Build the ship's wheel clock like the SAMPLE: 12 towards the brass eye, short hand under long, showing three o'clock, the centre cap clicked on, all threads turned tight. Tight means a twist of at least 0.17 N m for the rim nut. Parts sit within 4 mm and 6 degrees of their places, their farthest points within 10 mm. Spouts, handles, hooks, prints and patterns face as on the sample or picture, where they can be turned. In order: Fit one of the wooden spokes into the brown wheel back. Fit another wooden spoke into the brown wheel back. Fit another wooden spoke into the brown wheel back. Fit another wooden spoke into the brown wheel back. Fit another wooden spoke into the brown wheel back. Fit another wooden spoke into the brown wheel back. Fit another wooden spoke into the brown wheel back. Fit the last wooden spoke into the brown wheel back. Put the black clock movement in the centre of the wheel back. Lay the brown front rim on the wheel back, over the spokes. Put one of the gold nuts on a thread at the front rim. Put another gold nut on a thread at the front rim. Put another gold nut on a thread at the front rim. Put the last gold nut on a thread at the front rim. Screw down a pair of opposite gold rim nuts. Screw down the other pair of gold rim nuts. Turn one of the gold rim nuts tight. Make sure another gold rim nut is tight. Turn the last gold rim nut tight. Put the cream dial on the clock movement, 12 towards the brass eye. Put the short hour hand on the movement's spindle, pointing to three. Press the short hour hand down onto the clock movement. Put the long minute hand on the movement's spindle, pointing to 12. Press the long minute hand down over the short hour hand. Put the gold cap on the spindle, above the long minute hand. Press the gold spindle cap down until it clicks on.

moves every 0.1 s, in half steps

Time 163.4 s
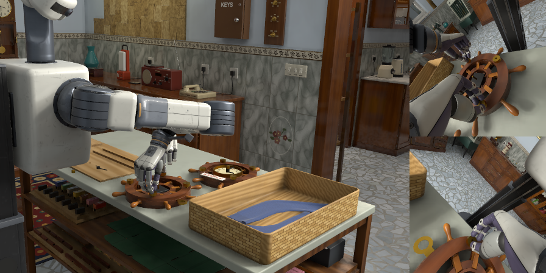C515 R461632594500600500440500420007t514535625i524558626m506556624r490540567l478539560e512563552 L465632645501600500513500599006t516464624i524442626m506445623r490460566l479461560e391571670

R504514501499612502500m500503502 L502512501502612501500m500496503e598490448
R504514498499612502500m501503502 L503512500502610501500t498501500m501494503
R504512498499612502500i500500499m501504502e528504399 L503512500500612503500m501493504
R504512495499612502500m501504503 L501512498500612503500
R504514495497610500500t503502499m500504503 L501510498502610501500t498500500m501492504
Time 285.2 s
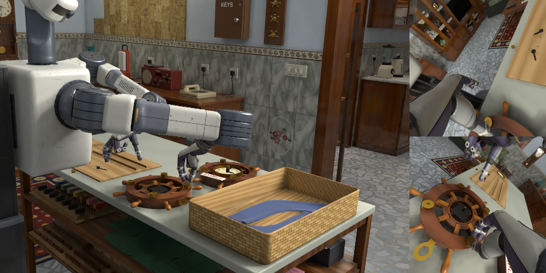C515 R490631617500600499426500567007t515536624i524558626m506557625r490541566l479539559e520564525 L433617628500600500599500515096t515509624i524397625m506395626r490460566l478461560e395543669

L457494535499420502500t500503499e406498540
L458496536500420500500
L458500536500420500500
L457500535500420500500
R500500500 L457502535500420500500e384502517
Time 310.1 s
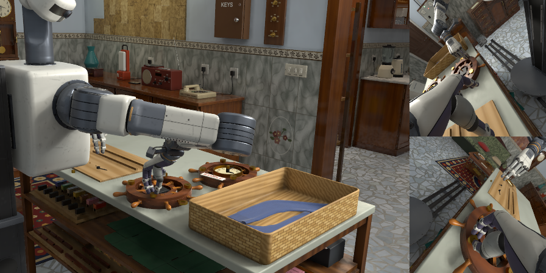C515 R464634594502600502426500567008t512540623i525563627m506563630r490540566l479539560e521564511 L398616654500600500430500571096t515512623i524399626m506394626r490460566l478461560e306552662

R505504504500500500500t511498502i498491497m500495496
R503506505t510497502i498490497m500493496
Rt504499500m500497497
Rt502499500
R503510497499500502500t501498500i498495498m501501500
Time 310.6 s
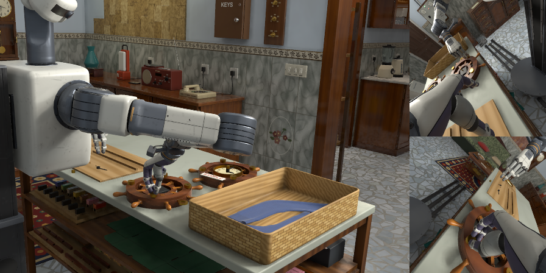C515 R464633595502600503426500567005t520537625i524558625m506557625r490540566l479539560e521564511 L399616654500600500430500571096t515512623i524399626m506394626r490460566l478461560e306552662

Rt500498500
R501508496t499498500m500501500
Rt499498500
R501506496t498498500
R502498494t498498500
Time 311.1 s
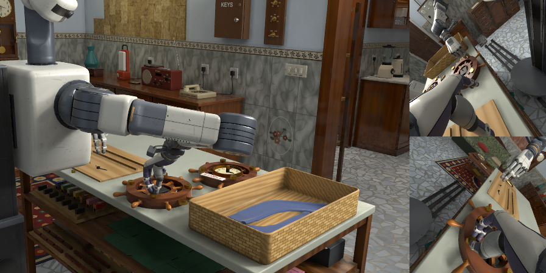C515 R464633595501600502426500567006t518536624i523557625m506558625r490540566l479539560e521564511 L399616655500600500430500571096t515512623i524399626m506394626r490460566l478461560e306552662

R504492495t497498500i500495499
R503486497
R500488500t498501500i501501500
Ri501504501 L500502500
Ri501504501
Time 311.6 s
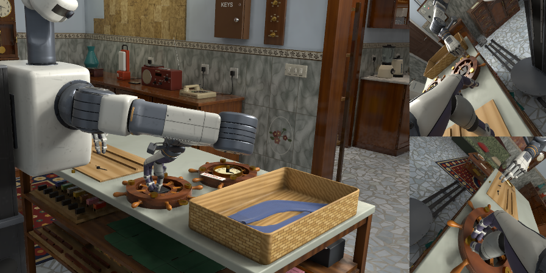C515 R464631594502600502426500567006t515535624i523555624m506558625r490540566l479539560e521563510 L399616655500600500430500571096t515512623i524399626m506394626r490460566l478461560e306552662

hold
hold
Ri500501500
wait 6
R500500500500492500500
R500500500500480500500
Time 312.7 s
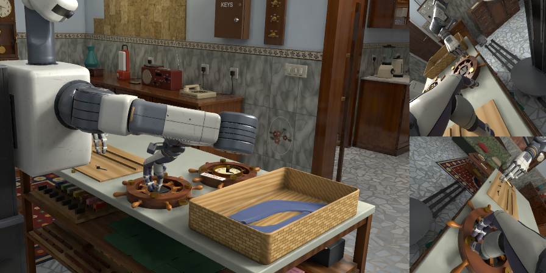C515 R464631594502600502425500567007t515536624i524558625m506558625r490540566l479539560e521563510 L399616655500600500430500571096t515512623i524399626m506394626r490460566l478461560e306552662

R500500500500460500500
R500500500497442500500
R500498503497430500500
R499498502499426502500e497506562
R499500502499424502500
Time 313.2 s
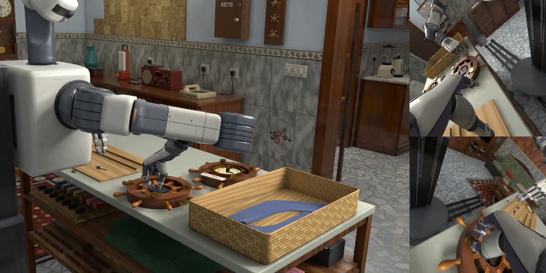C515 R464631594500600501403500523007t515536624i524558625m506558625r490540566l479539560e521565519 L399616655500600500430500571096t515512623i524399626m506394626r490460566l478461560e306552662

R499500502497424500500
R499500502498426499500
R499498502498434499500e488498565
R500500500498450499500
R500500500500468500500
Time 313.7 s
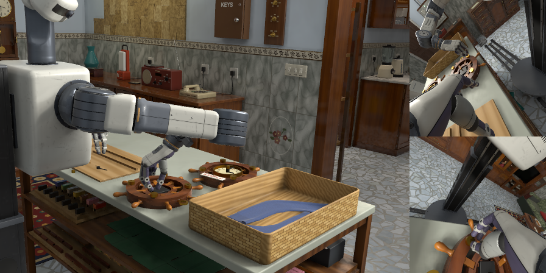C515 R464630595500600500406500466007t515536624i524558625m506558625r490540566l479539560e518565535 L399616655500600500430500571096t515512623i524399626m506394626r490460566l478461560e306552662

R500500500500484500500
R500500500
hold
hold
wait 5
R501508498
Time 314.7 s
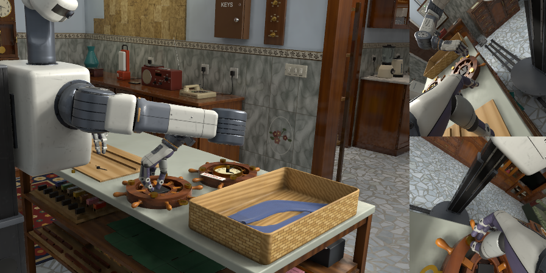C515 R464630595500600500409500459007t515536624i524558625m506558625r490540566l479539560e518565537 L399616655500600500430500571096t515512623i524399626m506394626r490460566l478461560e306552662

R500516497
R500520497
R500518500
R500516500500512500500
R501518498500526500500i500501501
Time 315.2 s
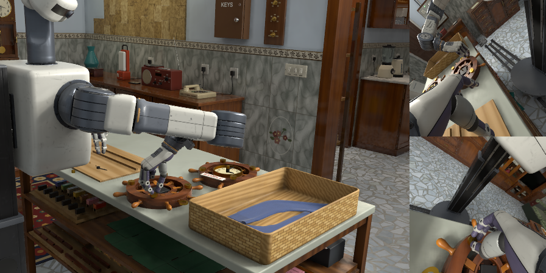C515 R463633594500600500408500461006t515536624i524556624m506557624r490540566l479539560e517567536 L399616654500600500430500571096t515512623i524399626m506394626r490460566l478461560e306552662

R503518500500534500500e507504469
R504518501500534500500e507502469
R505518504501534498500t501500500i500505502m501502502e505502471
R505518504501532498500
R505518504500522500500i501506503
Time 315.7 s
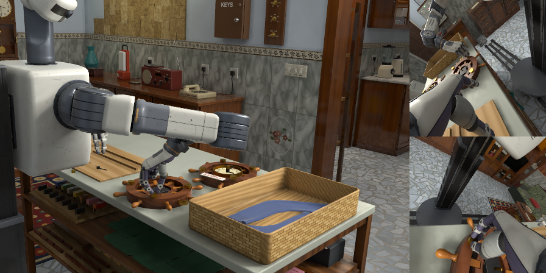C515 R463633594500600500401500488005t515536624i523554624m507557624r490540566l479539560e519567529 L399616654500600500430500571096t515512623i524399626m506394626r490460566l478461560e306552662

Ri501507503
Rt501500500i502508503m500502502
Ri502509503
Ri502510503
Ri502511503m500503502
hold
Ri502512503m499503502
Ri502512503
Ri502513503
Ri502513503
R502524501500512497500i502514503
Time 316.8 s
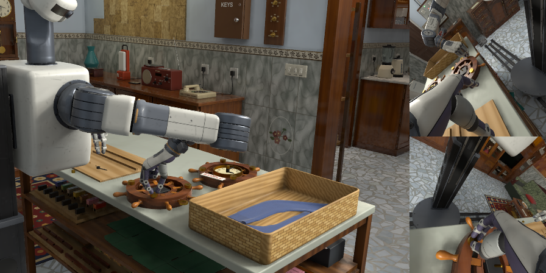C515 R463633594499600500400499492005t515536624i523555625m506558625r490540566l479539560e519567528 L399616654500600500430500571096t515512623i524399626m506394626r490460566l478461560e306552662

R502532501500526497500
R504540501498538499500i503514503
R507546501498540499500i502507502
R510548500498540499500t501501500i499493499m500504504
R510548500497542500500i498490498e500510472
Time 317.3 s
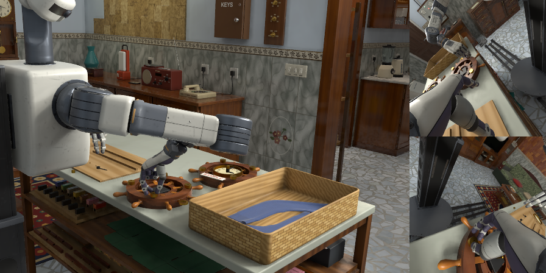C515 R463633594500600502402500519012t513534624i525565627m506558623r490540566l479539560e520567521 L398616654500600500430500571096t515512623i524399626m506394626r490460566l478461560e306552662

R512548502496542502500m500504505e500506474
R513548500496542502500t505503501
R513548500496542499500m500504506
R514548498494542501500t508503501
R514548498494542501500t509503500
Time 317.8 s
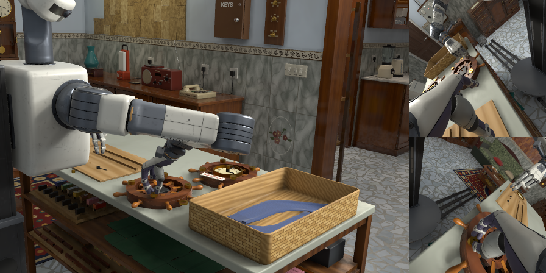C515 R463634594502600502414500552008t511538624i524560626m507562629r490540566l479539560e521564514 L398616654500600500430500571096t515512623i524399626m506394626r490460566l478461560e306552662

R505546497495540503500t508500501m500499500
R504544495496530502500t509498502i499496499m500497499
R501544496t510497502i498494498m499496498
R502544494496504505500t511496502i498493498m499495497
Rt512495502i498492498m500495496
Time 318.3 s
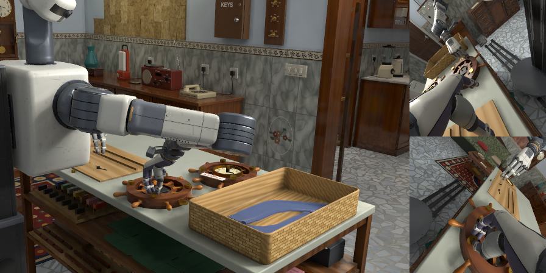C515 R464634594502600502426500568007t511539623i524562626m506561628r490540566l479539560e521564511 L399616654500600500430500571096t515512623i524399626m506394626r490460566l478461560e306552662

Rm500495497
R501544493t513495503i498491498m500495497
Rt514495503i498491497
Rt514494503i498490497m500496498
Rt515494503
Rt515494502
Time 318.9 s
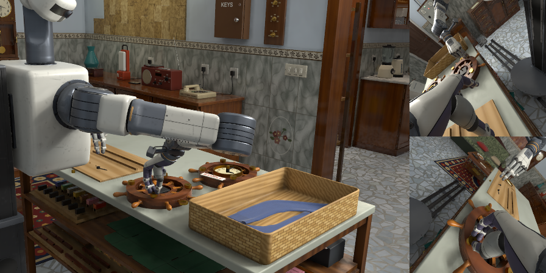C515 R464634595502600502426500568006t513537624i524559626m506557625r490540566l479539560e521564511 L399616654500600500430500571096t515512623i524399626m506394626r490460566l478461560e306552662

R502540491t516494502i499491497
R502530491
R501518493i499495498m500499499
R501506493t515494502m500501501
R498498493m500502501
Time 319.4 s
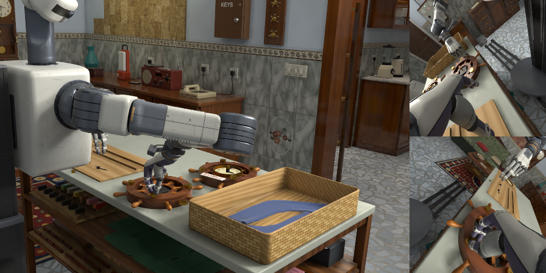C515 R464633595500600500426500568006t524535625i524556625m506556625r490540566l479539560e521564511 L399616655500600500430500571096t515512623i524399626m506394626r490460566l478461560e306552662

R499492494t508495501m500502501
R500486497t499498500i499496498m500502501e503484497
R500484500t490503499i500503501e502484501
R496488505t488504499i501505502
R490490512500498500500t491504499i501505502
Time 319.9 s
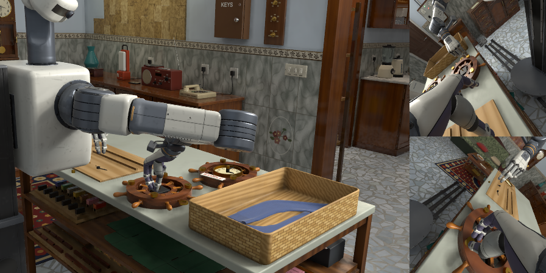C515 R463630595500600500426500568007t518534625i523556625m506558626r490540566l479539560e521562511 L399616655500600500430500571096t515512623i524399626m506394626r490460566l478461560e306552662

R476492530500492500500
R460496550500488500500t498501499
R443498567500484500500
R432500581500482500500
R428500586500480500500e476508622
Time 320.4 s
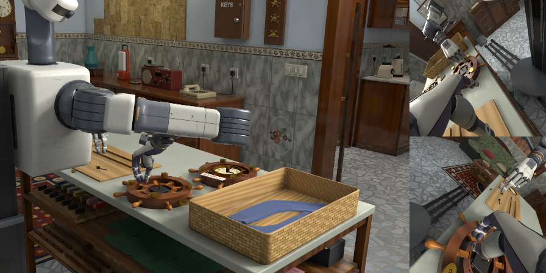C515 R451629610500600500419500558007t515536624i524558625m506558626r490540566l479539560e520563530 L399616655500600500430500571096t515512623i524399626m506394626r490460566l478461560e306552662

R432502578500482500500e471508610
R445504561501484498500e471506587
R465508541500490500500
R482510522502494501500
R494508508502498501500
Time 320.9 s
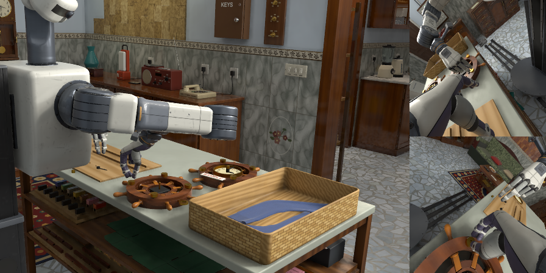C515 R440630621500600500413500549007t515536624i524558625m506558626r490540566l479539560e513565549 L399616655500600500430500571096t515512623i524399626m506394626r490460566l478461560e306552662

hold
hold
hold
hold
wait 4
R503508500
